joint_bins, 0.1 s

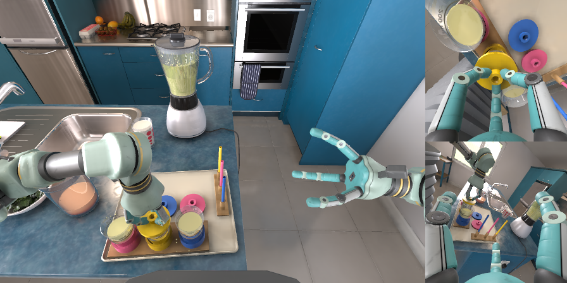R joints 4 50 6 116 153 -74 48, 392 -211 292, 21 98 1, 98 -21 0, 142, tips 0 -82 146, 71 41 147, -71 41 146. L joints 68 40 -73 133 125 -129 -45, 359 154 141, 1 0 -100, 100 -1 1, 18, tips 0 16 145, 15 -8 145, -15 -8 145. Torso joints 502. Base. Head 0 43. Camera 108 -1 643, 73 0 -68, 0 -100 0

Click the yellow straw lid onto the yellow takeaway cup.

128 128 128 128 128 128 128 255 128 128 128 128 128 128 128 128 128 128 128 128 128 128 128 128 5 128 134 132 135 123 135 121 124 135 128 128 128 128 128 128
